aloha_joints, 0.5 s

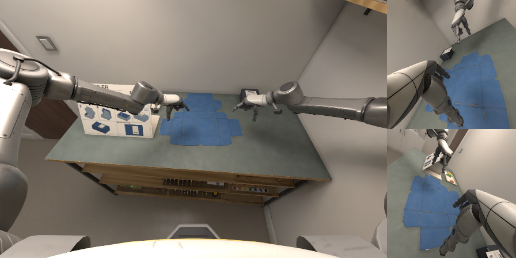R joints 64 66 -93 78 -27 29 99, 681 -272 154, 8 14 -99, 51 84 16, 72, tips 9 -9 133, 16 110 135, 7 47 80, -11 43 72. L joints 84 49 -116 89 5 6 86, 685 80 152, 8 -14 -99, -49 86 -16, 72, tips 9 9 133, 16 -110 135, 6 -47 80, -11 -44 71. Torso joints 867. Base. Head 0 50. Camera 132 -1 700, 63 0 -77, 0 -100 0
[1.463, 0.856, -2.030, 1.550, 0.083, 0.099, 1.508, 0.69, 0.009, 0.009, 0.133, 0.016, -0.110, 0.135, 0.006, -0.047, 0.080, -0.011, -0.044, 0.071, 1.124, 1.154, -1.619, 1.362, -0.471, 0.507, 1.735, 0.69, 0.009, -0.009, 0.133, 0.016, 0.110, 0.135, 0.007, 0.047, 0.080, -0.011, 0.043, 0.072, 0.867, 0.000, 0.000, 0.000, 0.000, 0.880]

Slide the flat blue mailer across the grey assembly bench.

[1.438, 0.573, -2.201, 1.244, 0.212, 0.109, 1.576, 0.56, 0.010, 0.001, 0.134, 0.016, -0.101, 0.136, 0.006, -0.047, 0.081, -0.011, -0.044, 0.071, 1.225, 0.896, -1.829, 1.207, -0.529, 0.367, 1.949, 0.56, 0.010, -0.001, 0.134, 0.016, 0.100, 0.135, 0.006, 0.047, 0.081, -0.011, 0.043, 0.072, 0.867, 0.000, 0.000, 0.000, 0.000, 0.880]
